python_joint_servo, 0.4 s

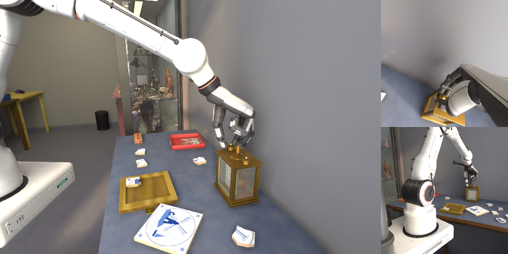R joints -12 23 94 -9 31 -5, 733 161 157, -1 1 -100, 99 17 -1, 13, tips 21 48 177, 34 82 178, 9 84 178, -14 59 80, -31 59 73. Torso joints 508. Base. Camera 627 -439 398, -4 95 -30, 100 4 -1
arm.servo_j([-0.204, 0.402, 1.633, -0.157, 0.545, -0.088])
arm.gripper.move(0.013)
arm.move_thumb(0.021, 0.048, 0.177)
arm.move_index(0.034, 0.082, 0.178)
arm.move_middle(0.009, 0.084, 0.178)
arm.move_ring(-0.014, 0.059, 0.080)
arm.move_little(-0.031, 0.059, 0.073)
torso.move(0.508)
base.move(0.000, 0.000, 0.000)

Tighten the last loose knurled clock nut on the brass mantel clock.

arm.servo_j([-0.291, 0.411, 1.619, -0.679, 0.678, 0.646])
arm.gripper.move(0.000)
arm.move_thumb(0.023, 0.059, 0.174)
arm.move_index(0.033, 0.077, 0.176)
arm.move_middle(0.009, 0.077, 0.175)
arm.move_ring(-0.014, 0.061, 0.079)
arm.move_little(-0.030, 0.059, 0.072)
